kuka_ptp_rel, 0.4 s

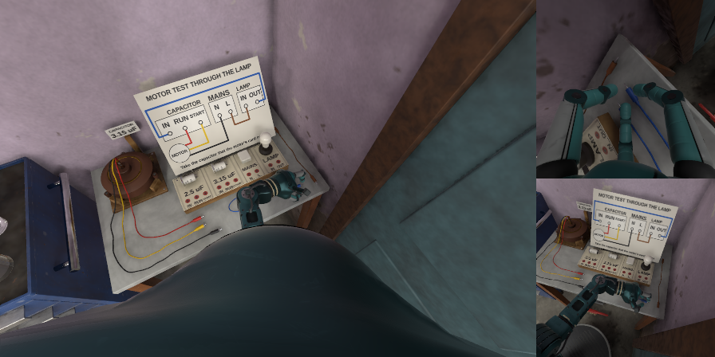R joints -16 5 75 -84 -64 -83, 520 -67 43, 43 -50 -76, -49 57 -65, 28, tips 0 -23 152, 19 11 153, -19 11 153. Torso joints 752. Camera 96 5 829, 49 4 -87, 8 -100 0

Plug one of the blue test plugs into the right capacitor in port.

PTP_REL {A1 -0.01, A2 0.03, A3 0.11, A4 0.08, A5 -0.03, A6 -0.17}
GRIP(27.8)
SET_torso({t1 -4.2})
